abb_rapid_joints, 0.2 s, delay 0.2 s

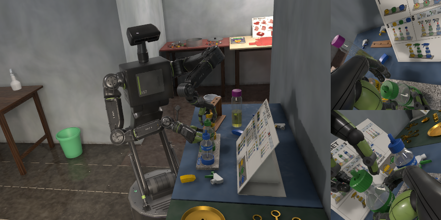R joints 29 9 -60 103 -11 -44 119, 474 160 910, 22 91 -34, 97 -24 1, 47, tips 15 13 124, 24 76 126, 6 76 125, -10 43 56, -22 42 51. L joints 113 18 -119 92 100 -104 159, 475 167 985, 0 0 -100, 8 -100 0, 47, tips 15 -16 124, 24 -77 126, 6 -77 125, -10 -40 66, -21 -39 59. Torso joints 405. Base. Camera 1596 -424 1642, -87 29 -41, 36 93 -11
T_ROB_R: MoveAbsJ [29.0,9.5,-60.3,102.7,-11.1,-43.5,118.8], vmax, fine, tool0;
T_ROB_R: g_MoveTo 47.0;
T_ROB_R: Set_thumb [15.2,13.5,124.4];
T_ROB_R: Set_index [23.9,75.5,125.5];
T_ROB_R: Set_middle [6.2,75.5,125.3];
T_ROB_R: Set_ring [-10.1,43.1,56.0];
T_ROB_R: Set_little [-22.1,42.0,51.0];
T_ROB_L: MoveAbsJ [113.5,18.3,-119.0,91.7,99.7,-104.0,159.0], vmax, fine, tool0;
T_ROB_L: g_MoveTo 46.7;
T_ROB_L: Set_thumb [14.7,-15.5,124.2];
T_ROB_L: Set_index [24.2,-77.2,125.7];
T_ROB_L: Set_middle [6.2,-77.4,125.4];
T_ROB_L: Set_ring [-10.1,-39.9,66.2];
T_ROB_L: Set_little [-21.1,-39.1,59.4];
Set_torso [404.8];
Set_base [0.0,0.0,0.0];

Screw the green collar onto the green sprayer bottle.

T_ROB_R: MoveAbsJ [28.9,9.5,-60.3,102.7,-11.1,-43.4,118.8], vmax, fine, tool0;
T_ROB_R: g_MoveTo 31.8;
T_ROB_R: Set_thumb [16.3,37.5,120.4];
T_ROB_R: Set_index [22.3,64.2,123.5];
T_ROB_R: Set_middle [5.6,64.5,123.0];
T_ROB_R: Set_ring [-10.3,43.3,55.8];
T_ROB_R: Set_little [-21.4,41.3,50.7];
T_ROB_L: MoveAbsJ [113.5,18.3,-119.0,91.8,99.6,-104.0,158.9], vmax, fine, tool0;
T_ROB_L: g_MoveTo 15.8;
T_ROB_L: Set_thumb [15.2,-25.9,124.2];
T_ROB_L: Set_index [23.0,-66.2,124.7];
T_ROB_L: Set_middle [6.2,-67.6,124.8];
T_ROB_L: Set_ring [-10.4,-40.2,66.1];
T_ROB_L: Set_little [-21.6,-39.1,59.5];
Set_base [0.1,0.2,0.0];
